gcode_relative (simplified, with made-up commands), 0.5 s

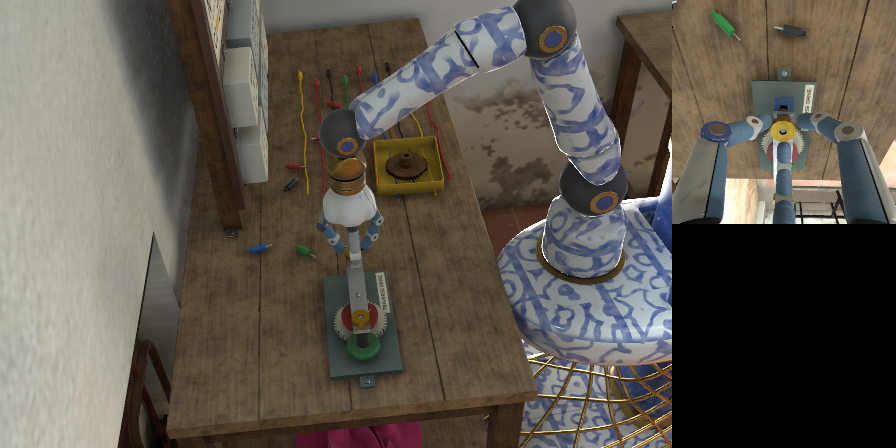R 482 -14 113, 0 -2 -100, -82 57 -1, 35, tips 0 -25 146, 22 13 146, -22 13 146. Base. Camera 605 931 1037, -8 -74 -67, -98 18 -8

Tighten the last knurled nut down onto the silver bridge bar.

G91 G1 X0.0 Y0.1 Z-0.3 A0.3 B0.3 C13.7 S24.9
M100 (thumb) 0.0 0.6 -0.2
M100 (index) -3.9 -1.8 -0.4
M100 (middle) 3.9 -1.8 -0.4
